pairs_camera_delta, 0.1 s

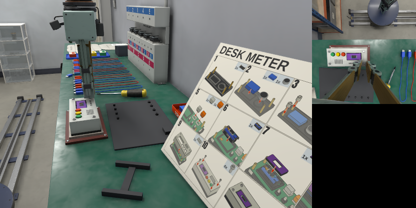R -219 -47 755, -1 92 40, -18 -39 90, 18. Base. Camera 346, 1 -92 -40

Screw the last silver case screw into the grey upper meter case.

position x=+0 y=-2 z=-1 rotation rx=+0.2 ry=-14.1 rz=-6.1 grip=-3 | base forward=+0 left=+0 turn_left=+0.0
